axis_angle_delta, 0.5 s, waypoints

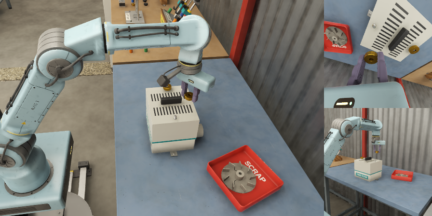R 614 -4 226, 0 1 -100, -67 75 1, 28. Base. Camera 437 -581 715, 13 72 -68, 99 -15 3

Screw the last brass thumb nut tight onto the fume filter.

position: -3.4 -2.5 -0.2; rotation: 0.00 -0.01 1.00 57.1; gripper: 0.1
base: 0.0 0.0 0.0
